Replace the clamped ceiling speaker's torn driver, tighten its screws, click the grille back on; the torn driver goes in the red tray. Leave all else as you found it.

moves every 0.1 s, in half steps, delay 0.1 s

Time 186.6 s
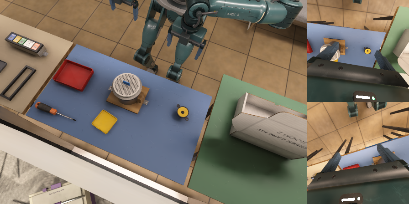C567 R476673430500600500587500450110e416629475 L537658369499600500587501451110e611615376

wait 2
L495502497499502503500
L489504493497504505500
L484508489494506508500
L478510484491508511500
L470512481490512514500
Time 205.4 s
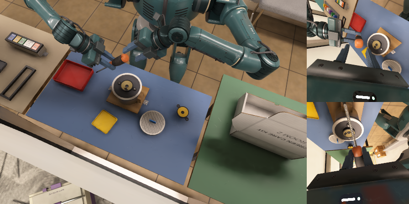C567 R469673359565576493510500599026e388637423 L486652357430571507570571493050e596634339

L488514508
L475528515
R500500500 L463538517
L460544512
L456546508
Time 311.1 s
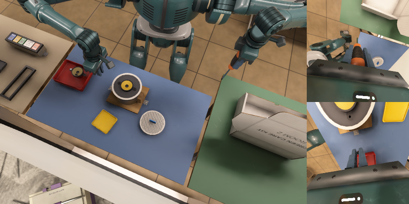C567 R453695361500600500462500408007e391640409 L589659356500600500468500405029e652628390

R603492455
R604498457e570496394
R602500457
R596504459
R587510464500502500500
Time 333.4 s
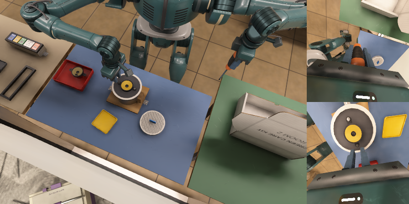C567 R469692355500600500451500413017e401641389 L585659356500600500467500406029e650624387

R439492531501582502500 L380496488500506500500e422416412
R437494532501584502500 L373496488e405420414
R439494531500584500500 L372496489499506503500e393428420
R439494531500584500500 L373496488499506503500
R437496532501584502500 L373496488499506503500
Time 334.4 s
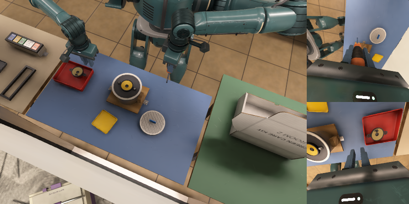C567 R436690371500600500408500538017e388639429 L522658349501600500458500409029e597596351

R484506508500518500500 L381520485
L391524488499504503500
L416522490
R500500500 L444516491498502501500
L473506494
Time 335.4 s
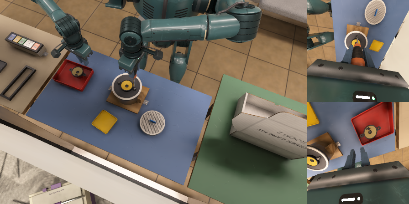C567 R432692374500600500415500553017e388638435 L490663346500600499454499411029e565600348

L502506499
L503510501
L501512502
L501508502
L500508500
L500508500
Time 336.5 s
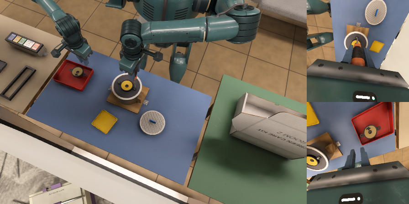C567 R432692374500600500415500553017e388638435 L490666346500600499454499411029e564601347

hold
L498512501502508499500
L498512501502548499500
L496512499502592499500
L496512501502616499500
L494512502502620499500
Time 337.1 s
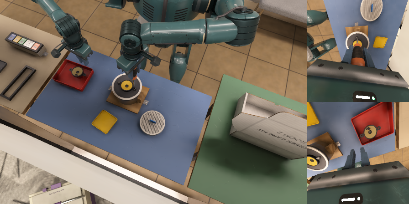C567 R432692374500600500415500553017e388638435 L490666346500600499429499430029e564604346

L495512504502620499500
L495512504504620499500
L496512506504620499500
L496512508504622499500
L499512509504622499500
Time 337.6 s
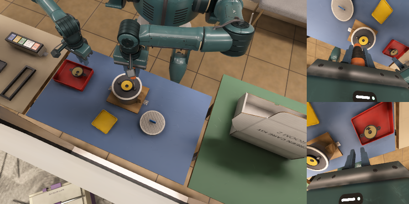C567 R432692374500600500415500553017e388638435 L488666346499600499404500528029e563611343

L501512510504622499500e496522493
L503512509503620497500
L503512509503620497500
L505512509503620497500
L507512508503620497500
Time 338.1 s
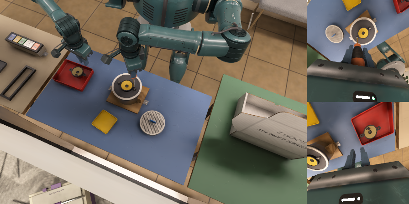C567 R432692374500600500415500553017e388638435 L488666348499600499479501598029e563615341

L509510508503620497500
L510510505503622497500
L511510502503620497500
L511510501503620497500
L511510501501620496500
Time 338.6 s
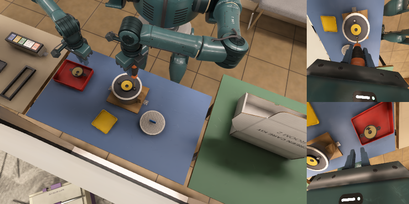C567 R432692374500600500415500553017e388638435 L489666349498600499576502565029e564621340

L510510499501620496500
L509510497501620497500
L509510495501614497500
L505500496501574497500
L502492499501522497500
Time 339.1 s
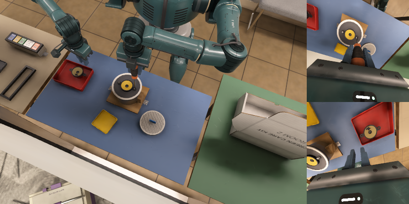C567 R432692374500600500415500553017e388638435 L491666349499600500594501466029e565625339

L499490503501458497500
L497492503499410498500
L495498504499388498500
L494500502500382500500
L494500502498382501500e497478505
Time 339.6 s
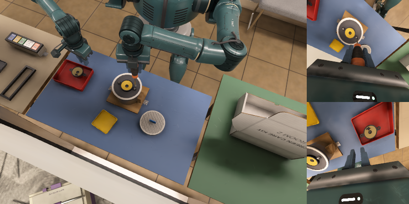C567 R432692374500600500415500553017e388638435 L490665349501600500600499506029e563623340

L494498500498380501500
L494498500500380500500
L492500496500380500500
L494502496500382500500
L494500496500382500500
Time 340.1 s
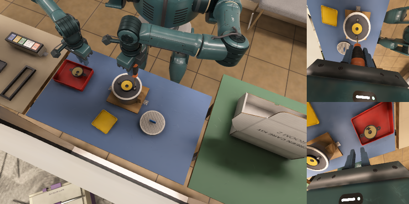C567 R432692374500600500415500553017e388638435 L489665349500600500542500591029e563618341

L498500494500382500500
L497500492499380498500e499474509
L499500492499382498500e501470510
L500498494500380500500
L503498495498380501500
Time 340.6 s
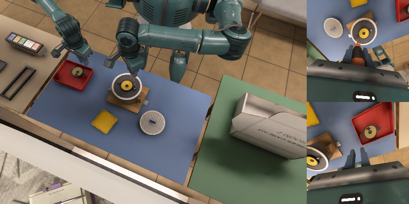C567 R432692374500600500415500553017e388638435 L488665347500600500441500581029e563612343

L504500494499382498500
L505500496499382498500
L505500496500380500500
L508500497500382500500
L508500497500382500500
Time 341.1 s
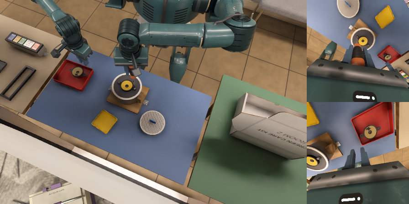C567 R432692374500600500415500553017e388638435 L489665346500600500401500487029e564606345

L506500500500380500500
L507500502499388498500
L505508503499428498500
L501518502500472500500
L500516500
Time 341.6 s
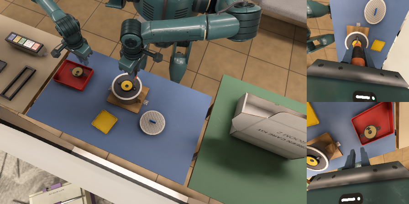C567 R432692374500600500415500553017e388638435 L490666346500600500452500412029e564600348

hold
hold
hold
L497506499499548498500
L495508497499596498500
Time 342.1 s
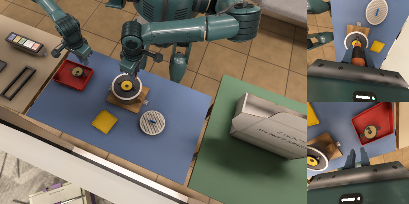C567 R432692374500600500415500553017e388638435 L490667346499600500452500412029e564600348

L494508500500620500500
L494508500500622500500
L494508502502620499500
L493508504502622499500
L496508506503622501500
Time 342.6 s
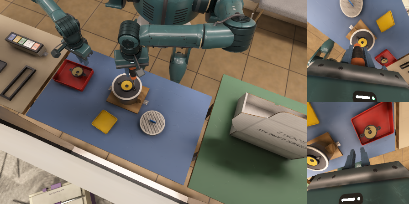C567 R432692374500600500415500553017e388638435 L489667346500600499400500496029e563607345

L496508508504622501500
L496508508504622501500
L497508510504622499500e497524492
L499508511504622499500e500520494
L501508510504622499500
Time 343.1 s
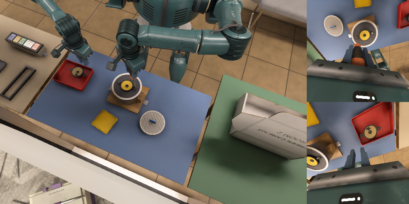C567 R432692374500600500415500553017e388638435 L488667347500600498449501586029e563613342

L506508511504622499500
L505506509506622498500
L507506508506620498500
L509506508505620496500
L511506507503622497500
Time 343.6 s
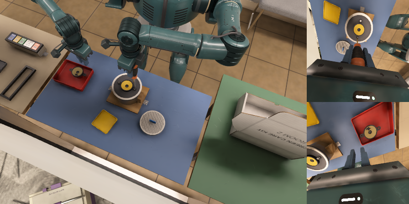C567 R432692374500600500415500553017e388638435 L488667349499600498551502586029e563618341

L510506505505622496500
L511506501505622496500
L511506501503622495500
L510506499503620495500
L509506497503612495500
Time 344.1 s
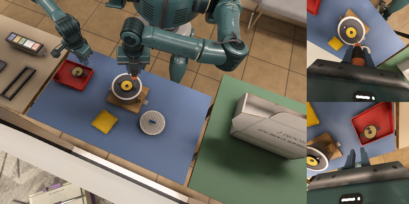C567 R432692374500600500415500553017e388638435 L490667349498600499600502496029e564623339

L508498497503574495500
L504490501503522495500
L503488501503460495500
L499492504501410497500
L495498504500388500500
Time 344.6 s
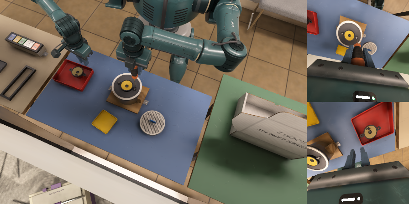C567 R432692374500600500415500553017e388638435 L491666349501600500597499475029e564624339

L492500503498382501500e497478505
L492500501498380501500e496478506
L494500500500380500500e496480506
L494498500500382500500
L495498497500382500500
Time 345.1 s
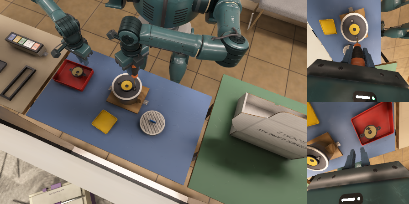C567 R432692374500600500415500553017e388638435 L489666349500600500569500572029e563619340

L494500496500380500500
L496502493500380500500
L496500495500382500500
L498500494499382498500
L500498494499380498500
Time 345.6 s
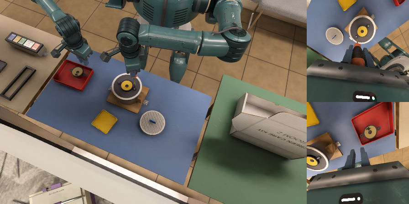C567 R432692374500600500415500553017e388638435 L488666348500600501470499595029e563615342

L502500493497380499500e501470510
L502500493498380501500
L504500494500380500500
L504498494500382500500
L504498494500382500500
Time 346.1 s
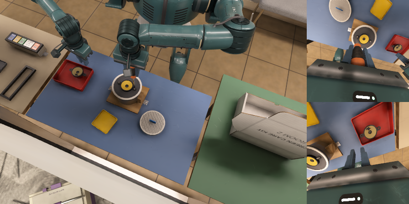C567 R432692374500600500415500553017e388638435 L488666346500600500402500519029e563608344

L506498498500380500500
L508500499500380500500
L509500501499382498500e501462521
L507500502500390500500
L503508501500428500500
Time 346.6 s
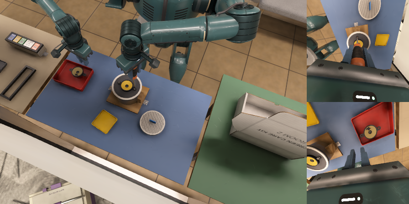C567 R432692374500600500415500553017e388638435 L490666346500600500436500423029e564600348

L502516499
L500514500
hold
hold
L497508499500544500500
L496508499500588500500
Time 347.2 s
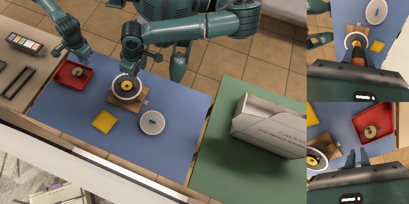C567 R432692374500600500415500553017e388638435 L490667346500600500454500411029e564598349

L494510500500608500500
L494510500502610499500
L494510502502612499500
L493510504503612501500
L496510506503612501500
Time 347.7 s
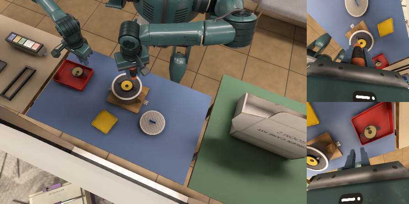C567 R432692374500600500415500553017e388638435 L489667346500600499402500478029e563605346

L496508506504604501500
L497500505504568499500
L499492504504522499500
L501490502503464501500
L504492501503418501500
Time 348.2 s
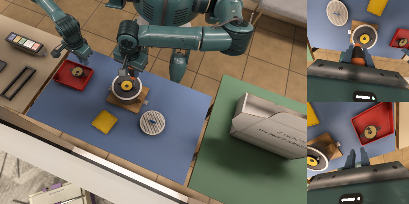C567 R432692374500600500415500553017e388638435 L488667346500600499410500544029e563609344

L505498496500396500500
L505498496499392498500
L506500498499392498500
L506498500500390500500e501466516
L506500500500390500500
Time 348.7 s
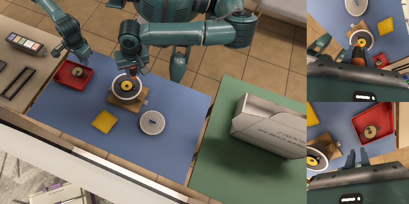C567 R432692374500600500415500553017e388638435 L489666346500600500408500460029e564604346

L506500500500398500500
L504510501500436500500
L502516499500482500500
L498514501500542500500
L496508499500590500500
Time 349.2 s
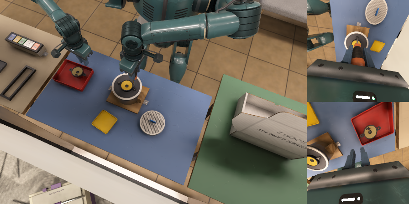C567 R432692374500600500415500553017e388638435 L490667346500600500452500412029e564598349

L494508500500616500500
L492510501502620499500
L492510503502622499500
L493510504502622499500
L496510506504622501500
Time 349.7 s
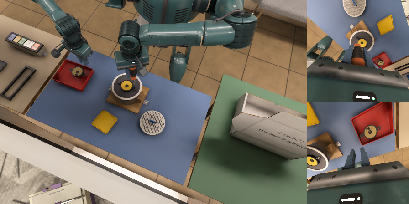C567 R432692374500600500415500553017e388638435 L489667346500600499400500497029e563607345

L496510508504622501500
L497508510504622501500
L498508511504622499500
L499508511504622499500
L502508512504622499500
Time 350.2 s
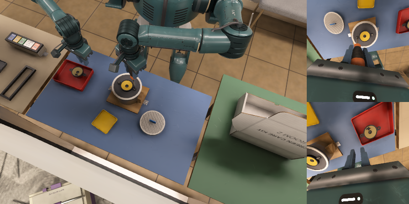C567 R432692374500600500415500553017e388638435 L488667347500600498440501580029e563612343

L506508511506620498500
L508508510506622498500
L507508508505622496500
L509508508505622496500
L510508505505622496500
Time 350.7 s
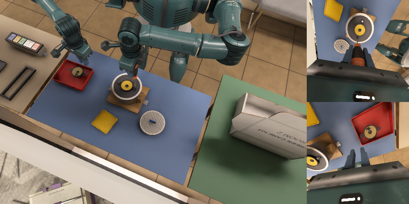C567 R432692374500600500415500553017e388638435 L488667349499600498541502591029e563618341

L512508504505622496500
L511508502503622495500e499518496
L511508501503622495500e501512497
L510508499503622495500e503516497
L509506497503614495500
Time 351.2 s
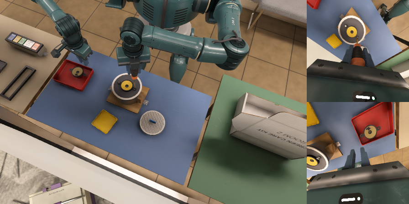C567 R432692374500600500415500553017e388638435 L490667349498600499600502507029e565622339

L508498497503574495500
L504492499503524495500
L503490501501460496500
L499492504501410496500
L495496504500386500500
